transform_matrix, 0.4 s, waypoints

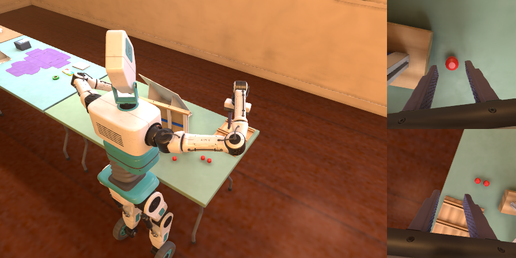R 429 -401 363, 0 0 -100, -22 98 0, 46. L 393 389 55, 0 0 -100, -48 88 0, 53. Base. Camera -609 -839 1334, 62 42 -66, 57 -82 1
right matrix: -0.976 -0.219 0.000 0.429 -0.219 0.976 0.002 -0.401 0.000 0.002 -1.000 0.363; gripper: 0.046
left matrix: -0.876 -0.482 -0.001 0.393 -0.482 0.876 -0.002 0.389 0.002 -0.001 -1.000 0.055; gripper: 0.053
base: 0.000 0.000 0.000

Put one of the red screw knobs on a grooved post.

right matrix: -0.976 -0.219 0.000 0.429 -0.219 0.976 0.002 -0.401 -0.001 0.002 -1.000 0.363
left matrix: -0.874 -0.485 -0.001 0.392 -0.485 0.874 -0.002 0.391 0.002 -0.001 -1.000 0.017
